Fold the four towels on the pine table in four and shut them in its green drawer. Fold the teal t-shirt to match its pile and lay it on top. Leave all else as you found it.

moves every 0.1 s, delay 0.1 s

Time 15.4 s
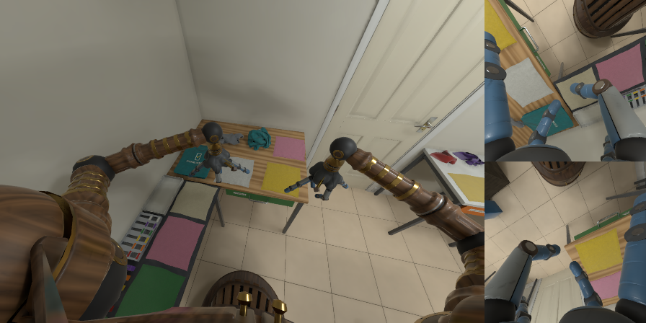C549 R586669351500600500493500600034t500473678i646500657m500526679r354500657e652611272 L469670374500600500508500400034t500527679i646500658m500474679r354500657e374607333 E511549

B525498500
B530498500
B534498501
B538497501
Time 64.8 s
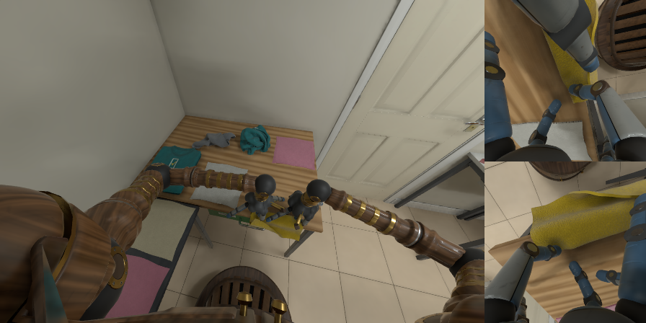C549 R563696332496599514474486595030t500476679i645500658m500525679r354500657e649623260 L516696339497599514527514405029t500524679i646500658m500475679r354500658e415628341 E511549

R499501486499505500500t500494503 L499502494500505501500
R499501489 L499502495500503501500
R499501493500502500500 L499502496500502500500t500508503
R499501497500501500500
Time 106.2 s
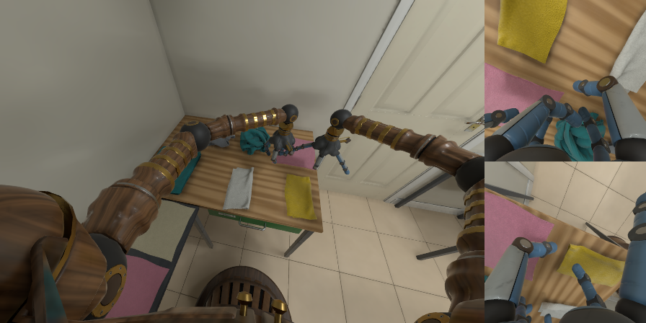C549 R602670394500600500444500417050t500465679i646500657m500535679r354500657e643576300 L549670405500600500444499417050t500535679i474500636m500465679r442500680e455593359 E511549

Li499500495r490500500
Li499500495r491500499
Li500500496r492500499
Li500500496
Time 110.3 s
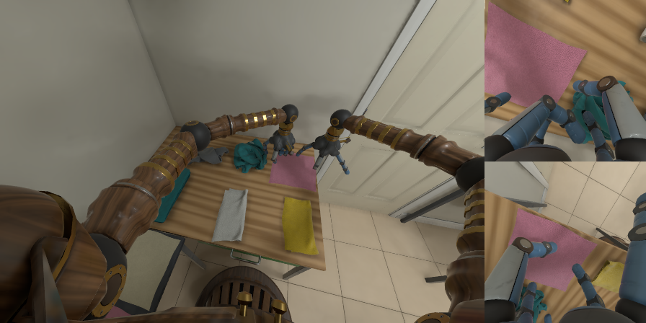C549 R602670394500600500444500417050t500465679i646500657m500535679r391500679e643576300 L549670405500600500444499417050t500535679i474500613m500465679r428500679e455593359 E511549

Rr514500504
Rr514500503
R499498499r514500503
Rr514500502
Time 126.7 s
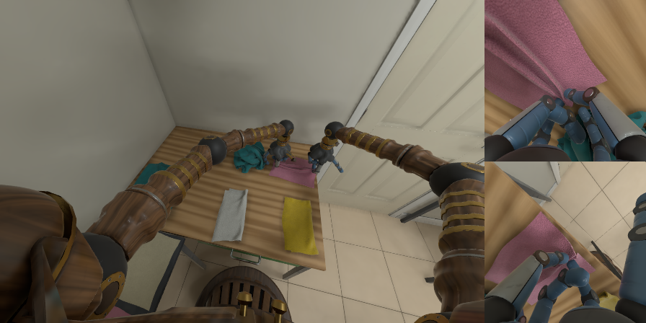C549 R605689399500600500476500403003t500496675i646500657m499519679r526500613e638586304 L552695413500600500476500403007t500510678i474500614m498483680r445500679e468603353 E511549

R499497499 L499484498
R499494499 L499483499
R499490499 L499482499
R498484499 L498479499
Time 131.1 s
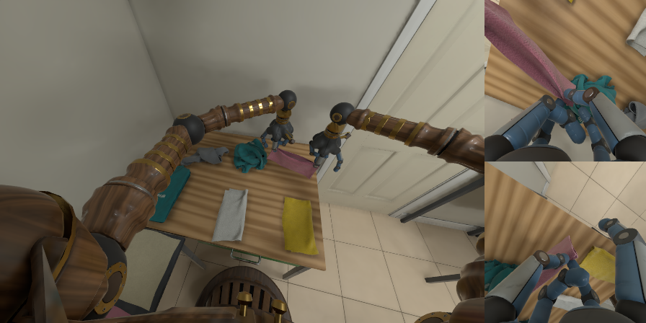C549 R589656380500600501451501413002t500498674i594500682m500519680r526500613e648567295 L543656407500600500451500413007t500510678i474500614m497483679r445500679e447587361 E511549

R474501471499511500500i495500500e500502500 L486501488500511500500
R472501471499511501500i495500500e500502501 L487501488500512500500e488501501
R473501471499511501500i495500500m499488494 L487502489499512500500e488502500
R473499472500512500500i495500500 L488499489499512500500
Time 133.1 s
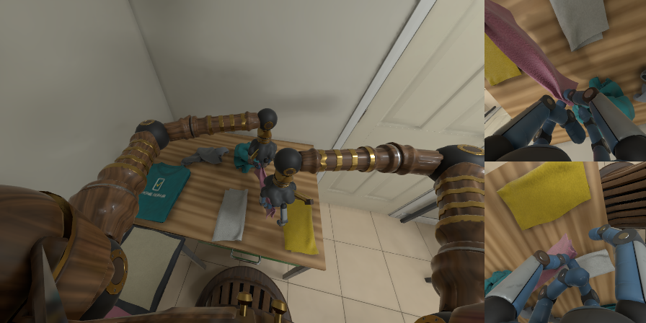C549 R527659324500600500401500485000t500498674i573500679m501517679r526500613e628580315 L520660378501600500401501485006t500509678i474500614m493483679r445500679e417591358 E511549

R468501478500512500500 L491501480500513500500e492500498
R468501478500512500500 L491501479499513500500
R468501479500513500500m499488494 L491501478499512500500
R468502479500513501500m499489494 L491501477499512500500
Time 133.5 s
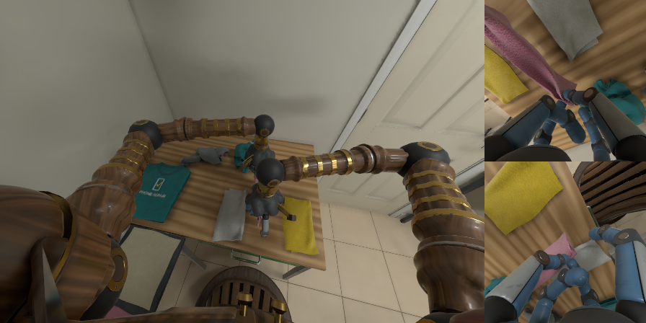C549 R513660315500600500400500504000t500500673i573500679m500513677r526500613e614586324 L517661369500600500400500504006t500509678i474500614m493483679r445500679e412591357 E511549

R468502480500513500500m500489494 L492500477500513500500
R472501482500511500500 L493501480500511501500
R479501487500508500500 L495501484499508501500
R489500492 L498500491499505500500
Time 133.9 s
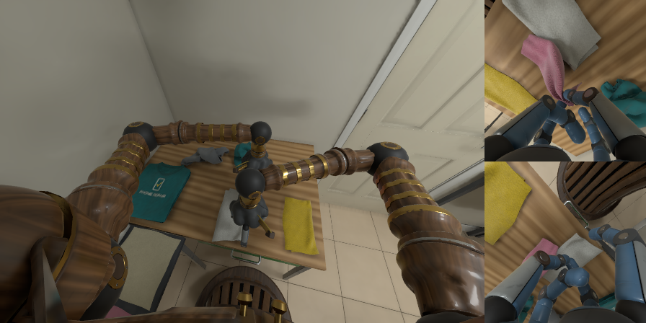C549 R501661308501600500402501522000t500500673i573500679m501514678r526500613e600592330 L513661360500600501402500521006t500509678i474500614m492483679r445500679e409592356 E511549

R497500496500501501500 L500499496
hold
hold
hold
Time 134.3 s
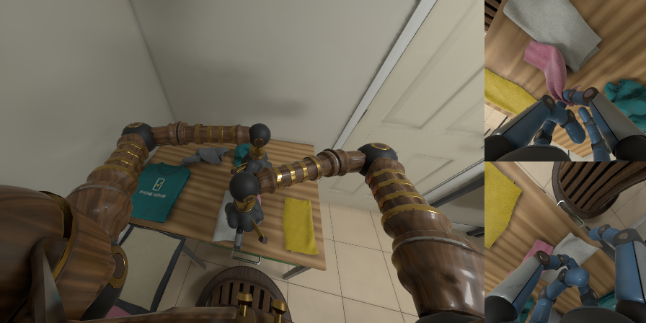C549 R499661306500600500403500524000t500500673i573500679m501514678r526500613e599593330 L513661359500600500403501524006t500509678i474500614m492483679r445500679e409592356 E511549

R500499499
hold
R501499499 L501500499
hold
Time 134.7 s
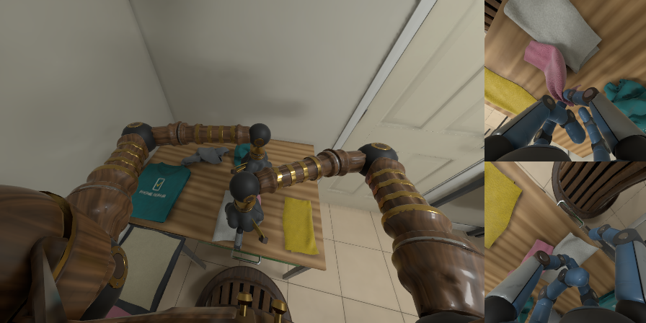C549 R499661306500600500403500524000t500500673i573500679m501514678r526500613e600593330 L513661359500600500403501524006t500509678i474500614m492483679r445500679e409592356 E511549

R501500499
hold
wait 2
Rt500490503m499506501
Rt500493500
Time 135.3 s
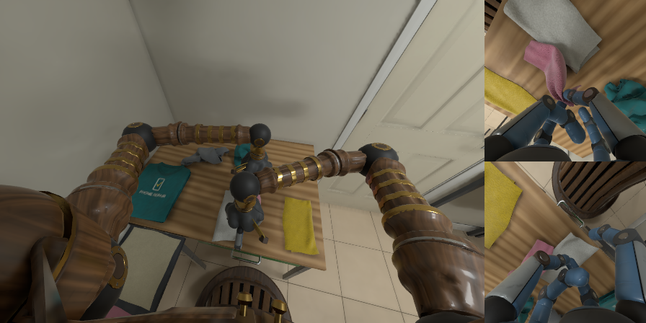C549 R499661306500600500403500524000t500500673i573500679m501514678r526500613e600593329 L513661359500600500403500524006t500509678i474500614m492483679r445500679e409592356 E511549

Rt500492500
Rt500492500m500506500
Rt500492500m500506500
Rt500492500m500506500
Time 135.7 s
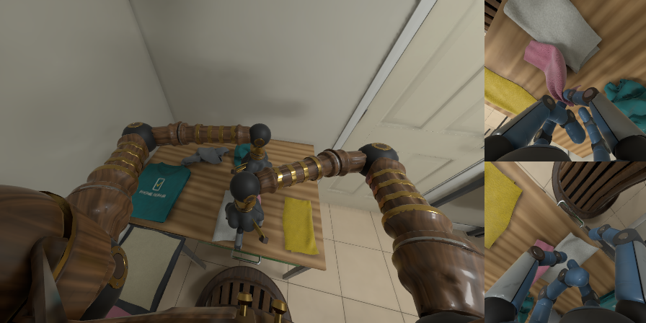C549 R499661306500600500403500524012t500488673i573500679m500520678r526500613e600593329 L513661359500600500403500524006t500509678i474500614m492483679r445500679e409592356 E511549

Rt500490501m500506500
Rt500488503m500506500
Rt500486504m500506500
Rt500486503m500506499
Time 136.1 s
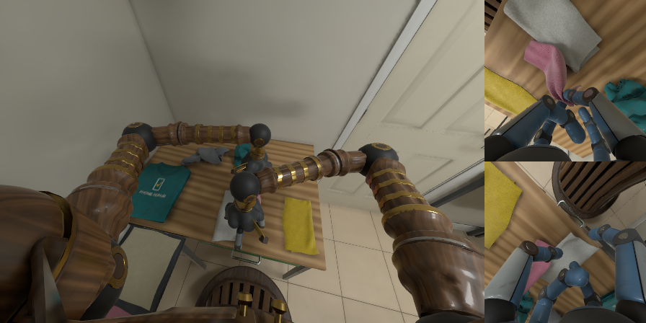C549 R499661306500600500403500524032t500476675i573500679m500527678r526500613e600593329 L513661359500600500403500524006t500509678i474500614m492483679r445500679e409592356 E511549

Rt500486503m500506500
Rt500489502m500507500
R501499499t500497501i531500499m500507501r486500531 L501498499
R507498501t500499500i571500480m500506501r423500571e511496497 L501495500
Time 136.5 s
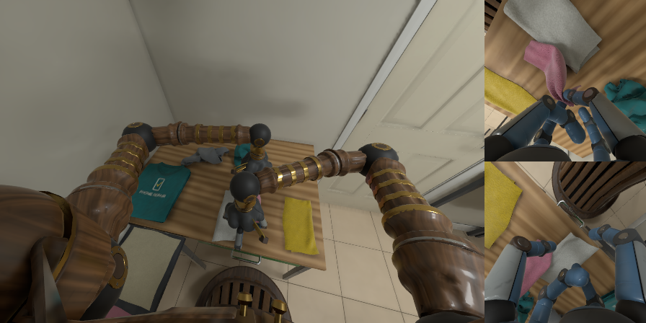C549 R499661306500600500403500524055t500460679i573500679m500535678r526500614e600593329 L513661359500600500403501524006t500509678i474500614m492483679r445500679e409592356 E511549

R515498502501501501500t500501500i559500485r343500549e521496492 L501491500
R524497504501502502500i542500480r343500511e534497485 L502487501
R530496505501502503500i515500489e542494480 L503483502
R533495505501502503500 L503481503e504487504
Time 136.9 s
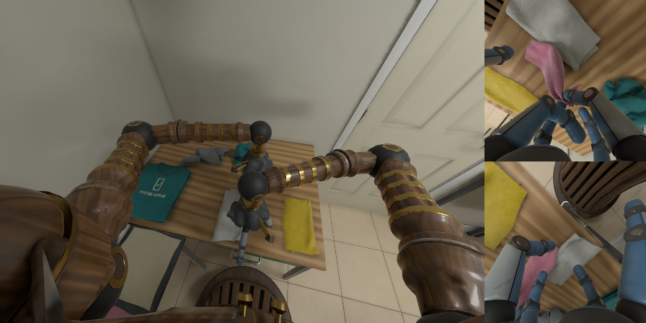C549 R507660308498600501403498526059t500460679i641500662m500539679r377500674e613590324 L514657360501600500403501524006t500509678i474500614m492483679r445500679e410589357 E511549

R533495505501502503500 L502481503
R532495506500503503500r496500497 L502481503
R532496506500503503500 L502481502
R532496506501502503500 L501481503
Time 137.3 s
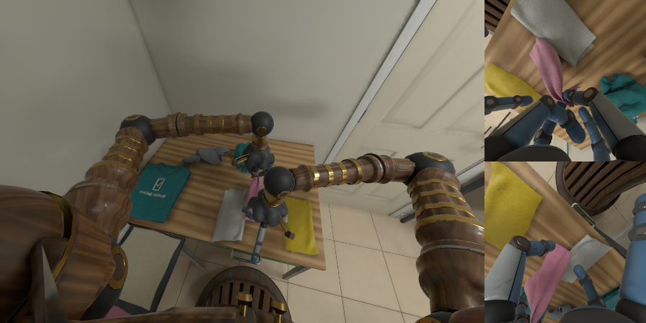C549 R521658311493600502405492530059t500460679i646500658m500539679r354500657e632588311 L514649361501600500403501524006t500509678i474500614m492483679r445500679e410584358 E511549

R532495506501502502500 L501481503
R531495506501502502500 L502481503
R531495506501502503500 L502482503
R532496506501502503500 L502482503e505487503
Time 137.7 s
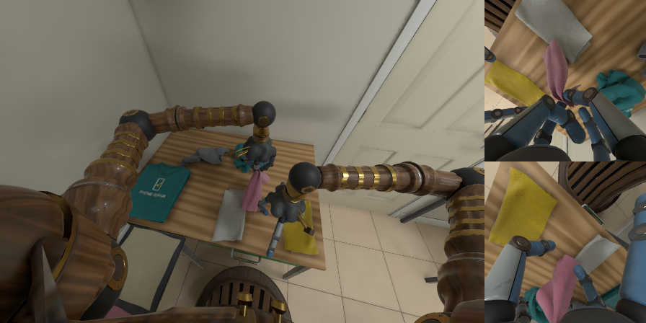C549 R535657314488599504406488532059t500460679i646500658m500539679r354500657e647586294 L515641363501600500403501524006t500509678i474500614m492483679r445500679e411580359 E511549

R531495507501503503500 L502481504
R529494509502503503500 L503480506
R527494512503503505500e521496459 L505481508
R524493515505505508500e522502451 L508481512
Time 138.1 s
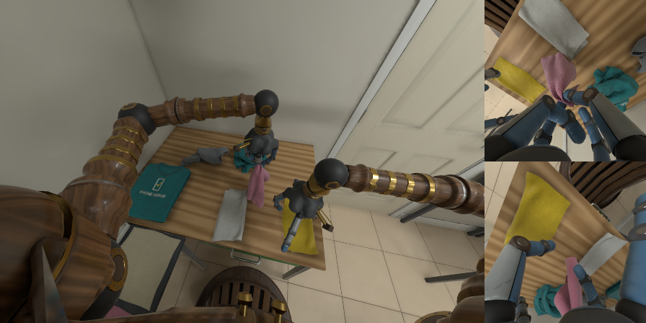C549 R548654318483598507408482535059t500460679i646500658m500539679r354500657e658584275 L517633366500600500403500524006t500509678i474500614m492483679r445500679e413575361 E511549

R522491518507506511500 L510480515
R521490520508507513500 L512479516
R520490522508507513500 L512479518
R518490522508506513500 L513479519501500500500
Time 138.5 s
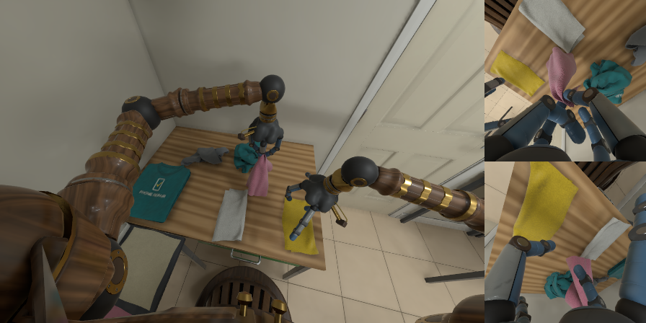C549 R557651327468593518417463541059t500460679i646500658m500539679r354500657e665591251 L522624373500600499403500524006t500509678i474500614m492483679r445500679e420569362 E511549

R518490522509507513500 L512480519
R518490522509507513500 L512479518
R518490521508507513500 L512479518e517483502
R518491522508507513500 L513479518e517471501
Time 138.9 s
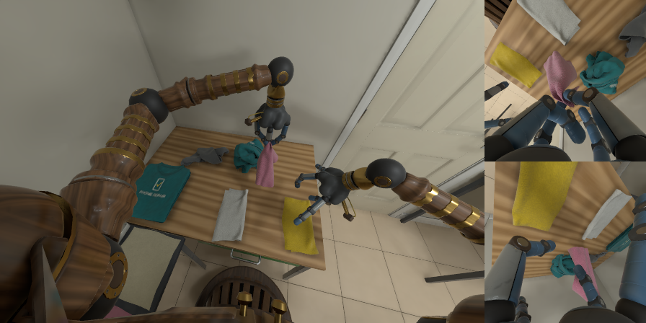C549 R565646338453582533430442542059t500460679i646500658m500539679r354500657e664601233 L528615381500600500403500524006t500509678i474500614m492483679r445500679e427563363 E511549

R518491522509507514500 L513479519e518469500
R518490522509507513500 L512479519e520478500
R517491521508506512500 L512480518
R513493517507505510500 L509483515
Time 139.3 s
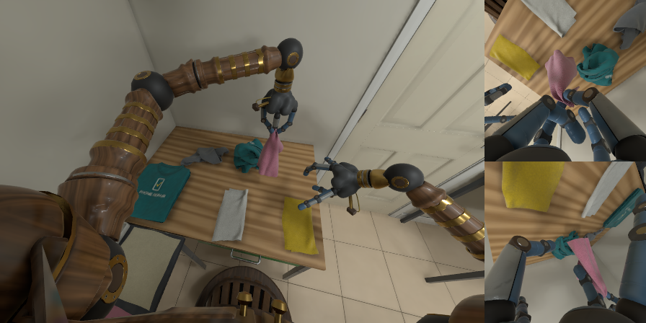C549 R573642349442566547447425540059t500460679i646500658m500539679r354500657e659612222 L534607390500600500403500524006t500509678i474500614m492483679r445500679e435553364 E511549

R509495512505504508500 L506488510
R504496506 L502493504
R499498500501501501500
hold
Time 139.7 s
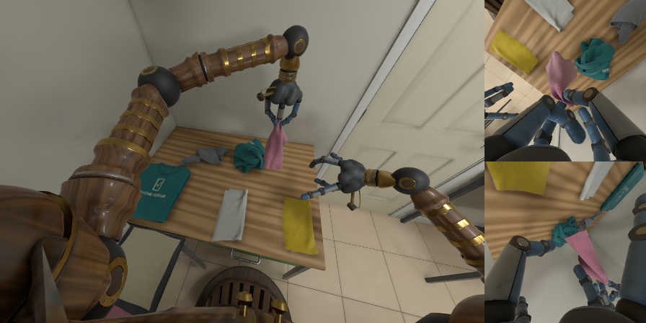C549 R577640354438558553457418538059t500460679i646500658m500539679r354500657e656617219 L537603394500600500403500524006t500509678i474500614m492483679r445500679e438551363 E511549

hold
R499499499
hold
L498499499
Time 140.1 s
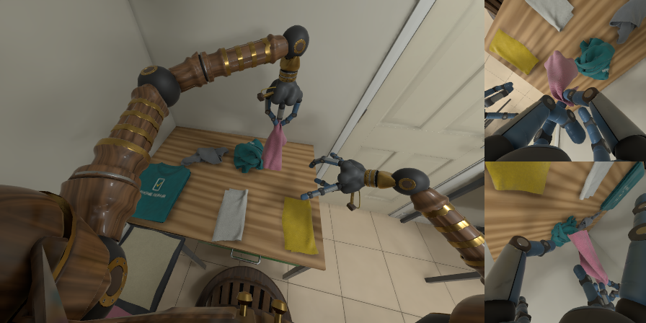C549 R577640353438557554457418538059t500460679i646500658m500539679r354500657e656617219 L537603394500600500403500524006t500509678i474500614m492483679r445500679e438551363 E511549

R498499499
hold
L498499499
hold
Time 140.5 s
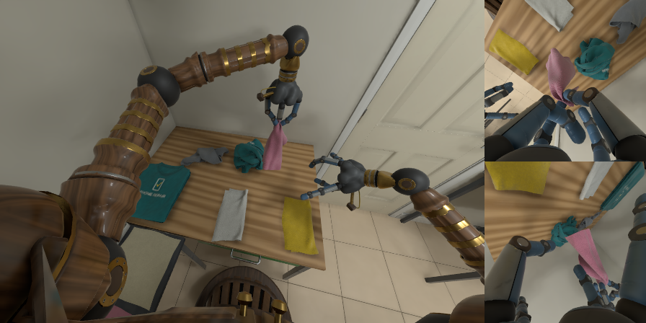C549 R577640353438557554457418538059t500460679i646500658m500539679r354500657e656617219 L536602394500600500403500524006t500509678i474500614m492483679r445500679e438551363 E511549

hold
hold
hold
hold
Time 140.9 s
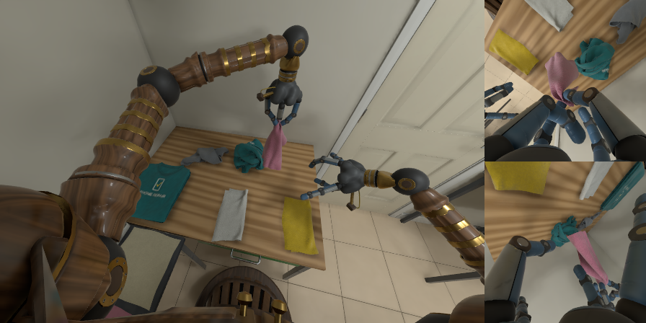C549 R577640353438557554457418538059t500460679i646500658m500539679r354500657e656617219 L536603394500600500403500524006t500509678i474500614m492483679r445500679e438551363 E511549

hold
hold
hold
hold
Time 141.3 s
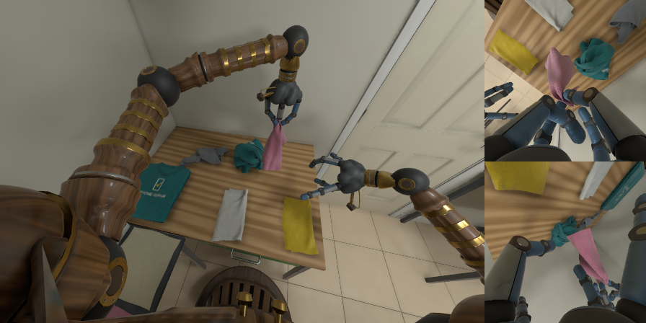C549 R577640353438557554457418538059t500460679i646500658m500539679r354500657e656617219 L536603394500600500403500524006t500509678i474500614m492483679r445500679e438551363 E511549

hold
hold
hold
hold
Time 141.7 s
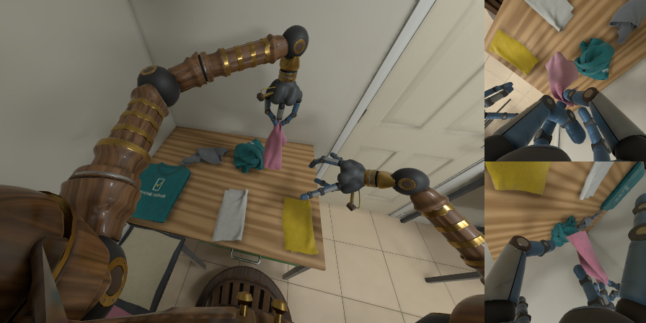C549 R577640353438557554457418538059t500460679i646500658m500539679r354500657e656617219 L536603394500600500403500524006t500509678i474500614m492483679r445500679e438551363 E511549

hold
hold
hold
hold
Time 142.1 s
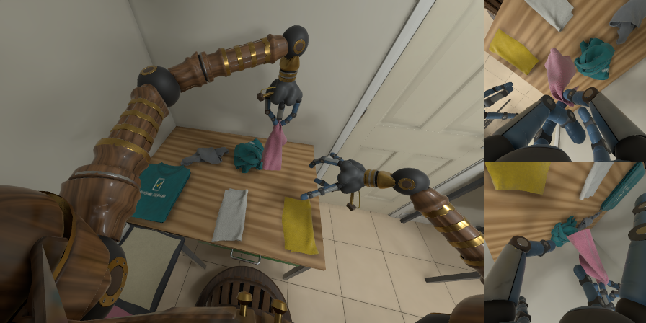C549 R577640353438557554457418538059t500460679i646500658m500539679r354500657e656617219 L536603394500600500403500524006t500509677i474500614m492483679r445500679e438551363 E511549

hold
hold
hold
hold
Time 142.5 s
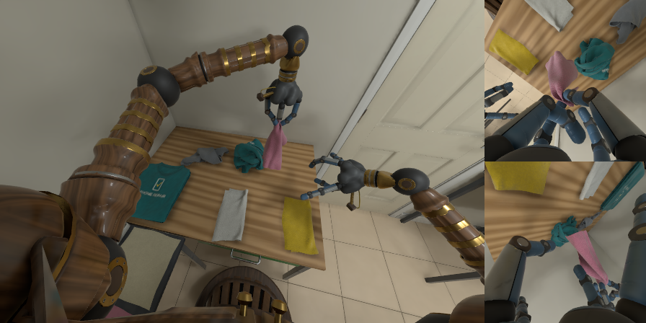C549 R577640353438557554457418538059t500460679i646500658m500539679r354500657e656617219 L536603394500600500403500524006t500508677i474500614m492483679r445500679e438551363 E511549

hold
hold
hold
hold
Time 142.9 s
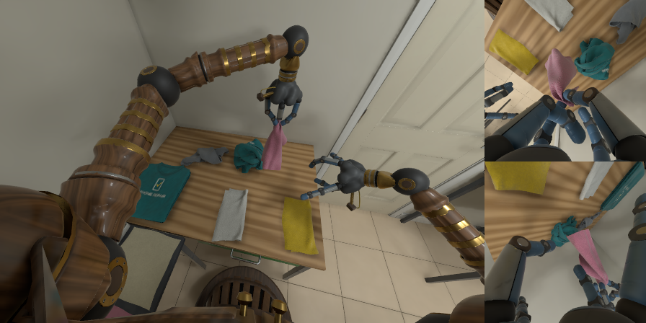C549 R577640353438557554457418538059t500460679i646500658m500539679r354500657e656617219 L536603394500600500403500524006t500508677i474500614m492483679r445500679e438551363 E511549

hold
hold
hold
hold
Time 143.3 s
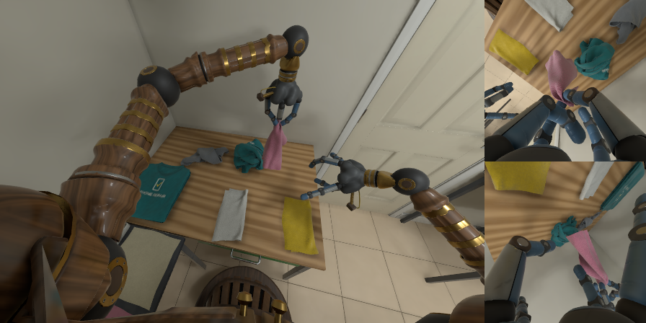C549 R577640353438557554457418538059t500460679i646500658m500539679r354500657e656617219 L536603394500600500403500524006t500508677i474500614m492483679r445500679e438551363 E511549

hold
hold
hold
hold
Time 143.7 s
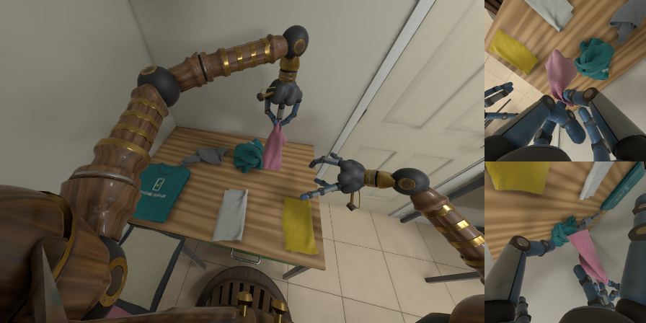C549 R577640353438557554457418538059t500460679i646500658m500539679r354500657e656617219 L536603394500600500403500524006t500508677i474500614m492483679r445500679e438551363 E511549

hold
hold
hold
hold
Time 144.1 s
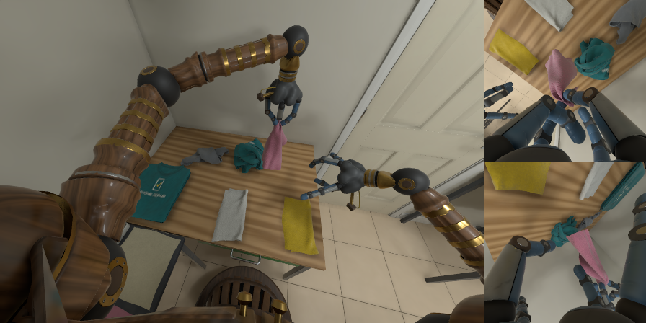C549 R577640353438557554457418538059t500460679i646500658m500539679r354500657e656617219 L536603394500600500403500524006t500508677i474500614m492483679r445500679e438551363 E511549

hold
hold
hold
hold
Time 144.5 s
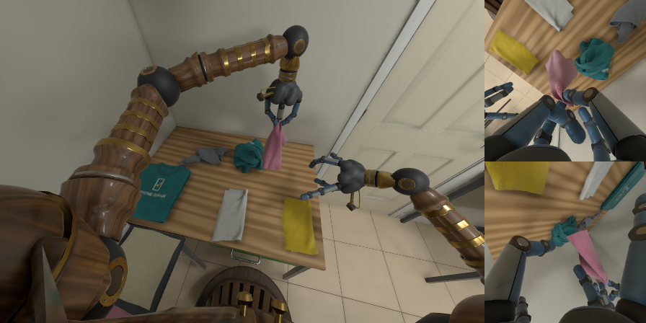C549 R577640353438557554457418538059t500460679i646500658m500539679r354500657e656617219 L536603394500600500403500524006t500508677i474500614m492483679r445500679e438551363 E511549

hold
hold
hold
hold
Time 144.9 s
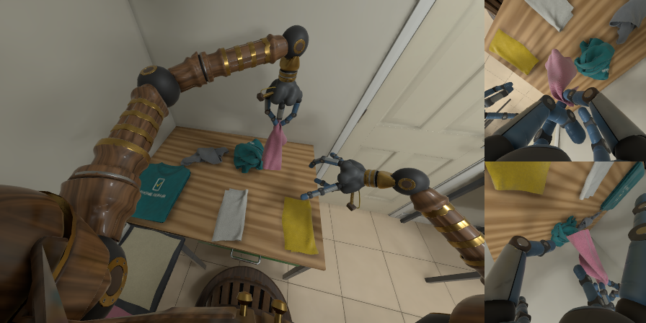C549 R577640353438557554457418538059t500460679i646500658m500539679r354500657e656617219 L536603394500600500403500524006t500508677i474500614m492483679r445500679e438551363 E511549

hold
hold
hold
hold
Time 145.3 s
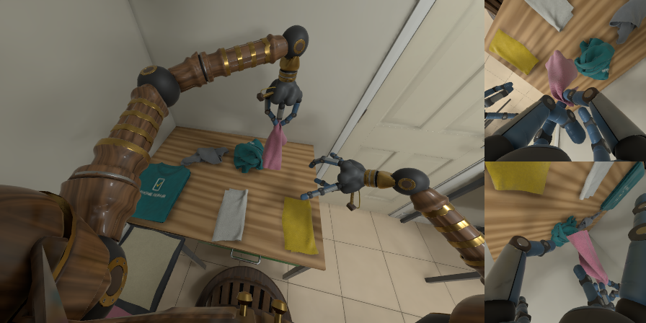C549 R577640353438557554457418538059t500460679i646500658m500539679r354500657e656617219 L536603394500600500403500524006t500508677i474500614m492483679r445500679e438551363 E511549

hold
hold
hold
hold
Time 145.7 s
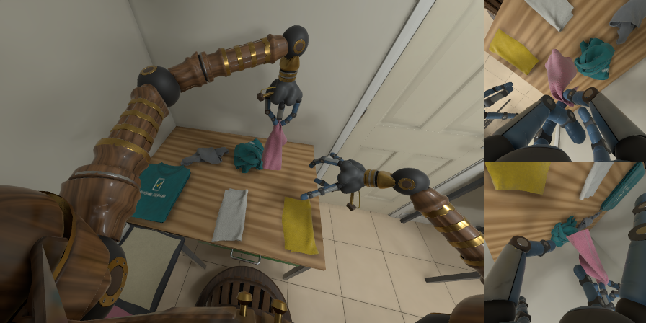C549 R577640353438557554457418538059t500460679i646500658m500539679r354500657e656617219 L536603394500600500403500524006t500508677i474500614m492483679r445500679e438551363 E511549

R498494500e502492504 L498494499e503494500
R498486500e502484504 L498486499e503486500
R499478499e501479503 L499478499e503480500
R499474498e501478503 L499474498e504478500
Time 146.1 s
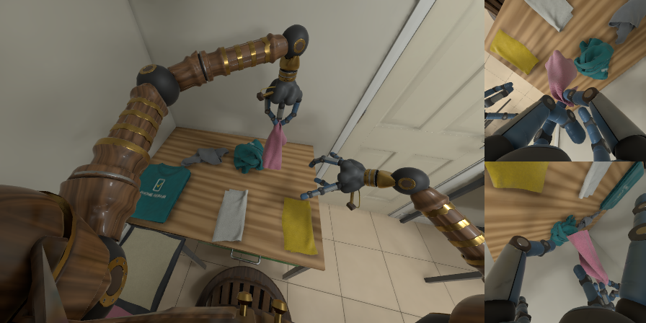C549 R577639354438557554457418538059t500460679i646500658m500539679r354500657e657615219 L536602394500600500403500524006t500508677i474500614m492483679r445500679e438549363 E511549

R499474498e501478504 L498473498e504479500
R498477499e500480504 L498477499e504481500
R498478500e500480503 L499479500e504481500
R499479500e500480503 L499480499e504481500
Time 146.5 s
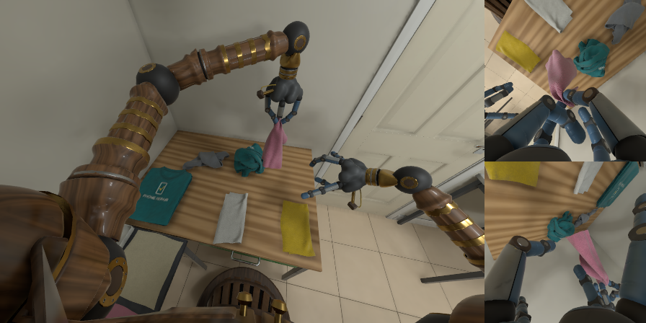C549 R577638353438558554457418538059t500460679i646500658m500539679r354500657e657615220 L536601394500600500403500524006t500508677i474500614m492483679r445500679e438549363 E511549

R499484499e499482502 L499483498e503483500
R499492499e498489501 L498491498e502490501
hold
R498499499
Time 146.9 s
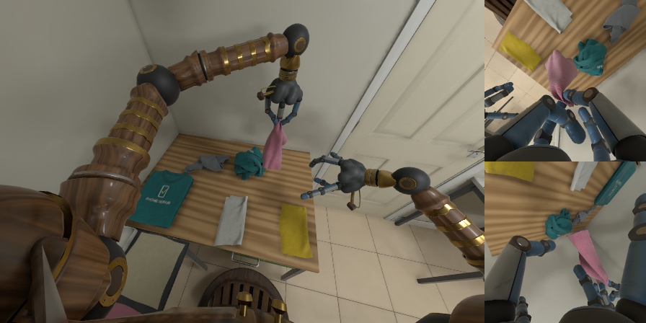C549 R577640354438557554457418538059t500460679i646500658m500539679r354500657e657617219 L536603394500600500403500524006t500508677i474500614m492483679r445500679e438551363 E511549

L499499500
hold
hold
hold
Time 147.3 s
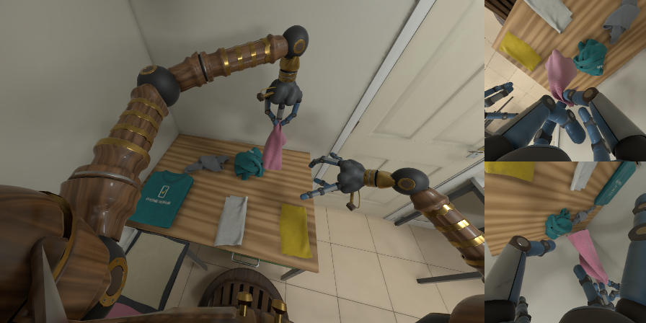C549 R577640353438557554457418538059t500460679i646500658m500539679r354500657e657617219 L536603394500600500403500524006t500508677i474500614m492483679r445500679e438551363 E511549

hold
R499499499
hold
R498500499501500499500t500496500m500505500
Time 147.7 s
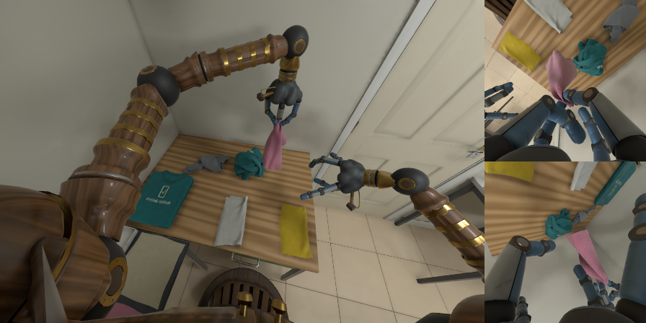C549 R577640353438557554457418538059t500460679i646500658m500539679r354500657e657617219 L536602394500600500403500524006t500508677i474500614m492483679r445500679e438551363 E511549

R495502499504501497500t500490500m500511500 L499499501
R491505500507502494500t500485500m500515500 L499499503
R487508500510503492500t500483500m500518500 L499499505
R485510500512503490500t500482500m500518500 L500499506
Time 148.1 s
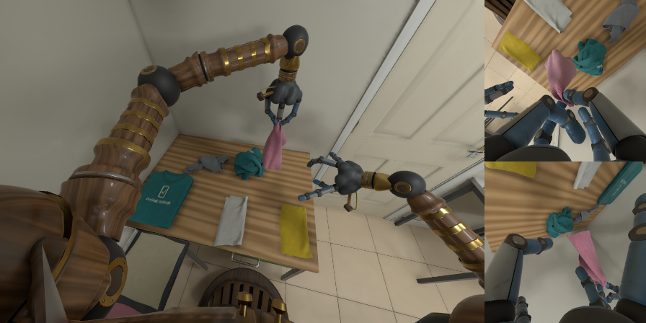C549 R574642354443557559452418532083t500448679i646500658m500551679r354500657e654620217 L536603395500600500403500524006t500508677i474500614m492483679r445500679e438551363 E511549

R485510500512503489500t500485500m500516500 L500499507
R485510500512504489500 L500499507
R484510500513504489500 L500499507
R483509501512504489500 L500499506
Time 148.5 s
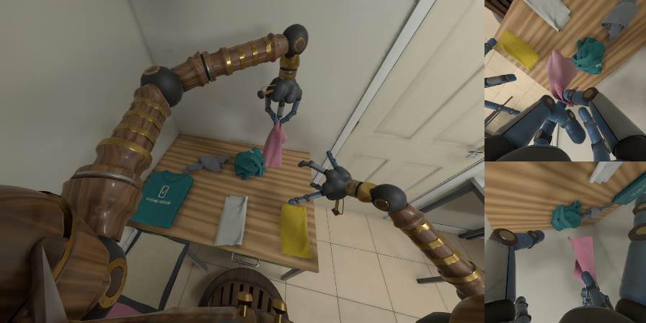C549 R569646355455553572441422520117t500431679i646500658m500568679r354500658e646632213 L537603399500600500403500524006t500508677i474500614m492483679r445500679e441551363 E511549

R482508501511504488500 L500499505
R482507501509503487500e476528504 L499499505
R480505502506503485500e486518517 L499499504
R479504503504504484500e490515526 L500499503
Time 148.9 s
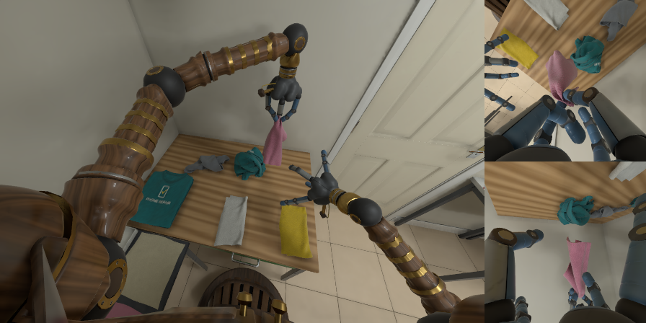C549 R562650357468548582427432511119t500431679i646500658m500569679r354500658e636643214 L538602402500600500403500524006t500508677i474500614m492483679r445500679e442551363 E511549

R478503503504504484500 L500499502
R478503502503504484500 L499499502
R478502502503504483500 L499498502
R478502502504504483500 L499498502
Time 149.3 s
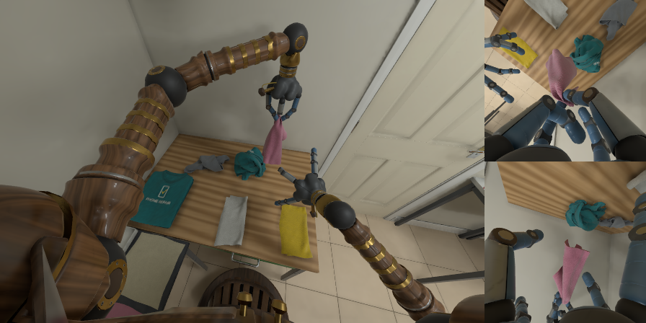C549 R554651358484549586413451512119t500431679i646500658m500569679r354500658e628652225 L538602403500600500403500524006t500508677i474500614m492483679r445500679e443551363 E511549

R477503502504503484500 L499499502
R478503503503503484500 L499499502
R478503503503504483500e468520526 L499499502
R478504503504504483500e467519523 L499499502
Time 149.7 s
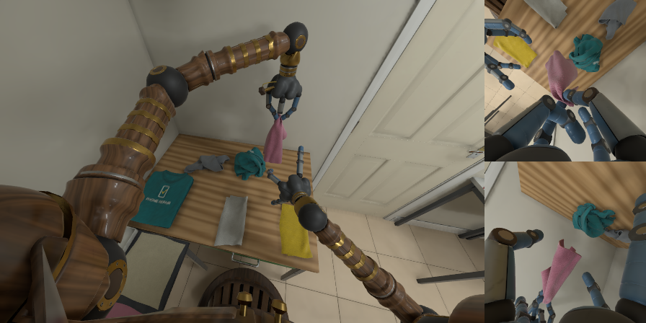C549 R545653360500546589405473514119t500431679i646500658m500569679r354500658e617660236 L539602405500600500403500524006t500508677i474500614m492483679r445500679e444551363 E511549

R477504502504504484500e468516521 L499499502
R479503502504504485500e470514518 L500499501
R484502501503503488500e476510513 L500499501
R489502500502502492500e484507507
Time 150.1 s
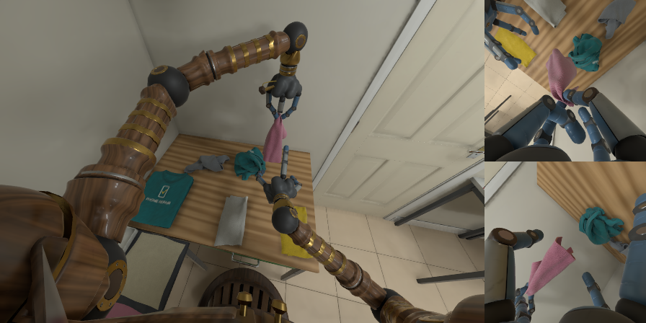C549 R537654361515539591402496518119t500431679i646500658m500569679r354500658e606665244 L539602406500600500403500524006t500508677i474500614m492483679r445500679e446551363 E511549

hold
R498500499
hold
hold
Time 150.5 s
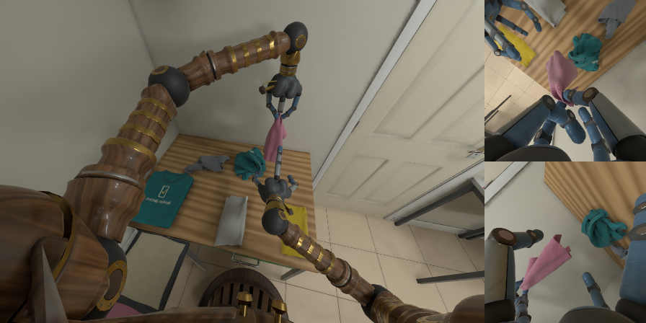C549 R536655362518537591402500519119t500431679i646500658m500569679r354500658e604666245 L539602406500600500403500524006t500508677i474500614m492483679r445500679e446551363 E511549

hold
hold
hold
hold
